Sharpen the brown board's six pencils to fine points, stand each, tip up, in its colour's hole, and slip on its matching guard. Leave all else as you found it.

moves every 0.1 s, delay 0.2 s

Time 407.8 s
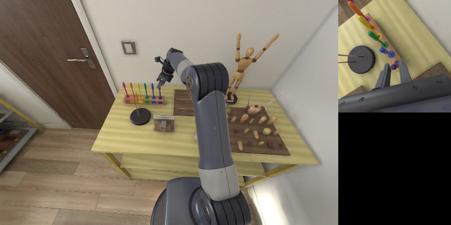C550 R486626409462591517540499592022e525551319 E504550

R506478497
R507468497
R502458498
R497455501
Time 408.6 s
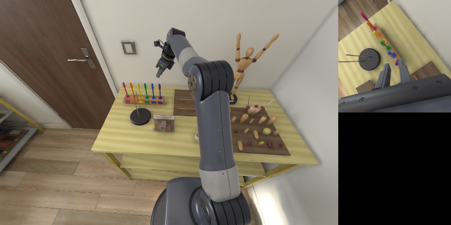C550 R486602409462591517540499592022e526549317 E504550

hold
hold
hold
hold
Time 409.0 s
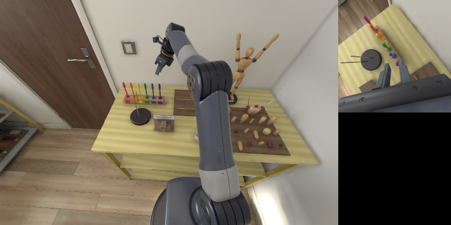C550 R485601410462591517540499592022e525549317 E504550

hold
hold
hold
hold
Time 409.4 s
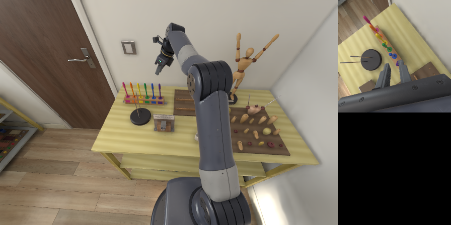C550 R485601410462591517540499592022e526549317 E504550

hold
hold
hold
hold
